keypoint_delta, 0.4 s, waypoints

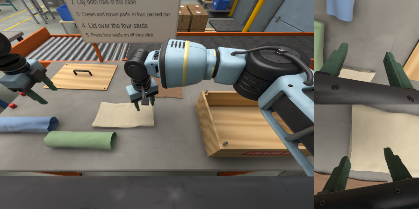R -54 405 301, 0 100 1, -90 1 -43, 58. L -437 336 304, -1 100 2, 0 -2 100, 62. Base. Head 0 53. Camera 479, 0 80 60, 100 0 0

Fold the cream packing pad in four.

R507499499499501478500500520 L494498500500499495501499504 B500500500
